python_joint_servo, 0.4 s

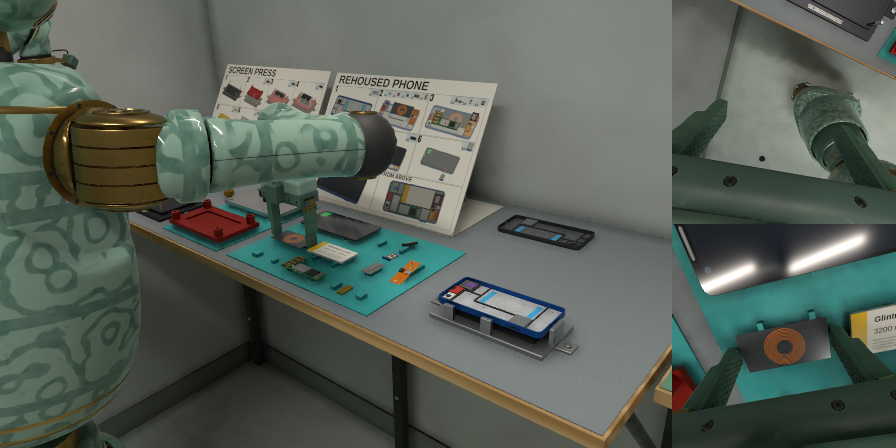R joints 92 30 -91 98 114 -103 110, 502 -116 18, 0 0 -100, -16 -99 0, 90. L joints 103 83 -66 127 163 -144 103, 354 374 212, 0 0 -100, 0 -100 0, 110. Torso joints 262. Base. Camera -289 -800 463, 74 55 -38, 57 -82 -7
right.servo_j([1.610, 0.523, -1.593, 1.712, 1.987, -1.801, 1.924])
right.gripper.move(0.090)
left.servo_j([1.794, 1.453, -1.144, 2.213, 2.852, -2.506, 1.805])
left.gripper.move(0.110)
torso.move(0.262)
base.move(0.000, 0.000, 0.000)

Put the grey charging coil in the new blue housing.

right.servo_j([1.610, 0.524, -1.593, 1.712, 1.989, -1.801, 1.923])
right.gripper.move(0.084)
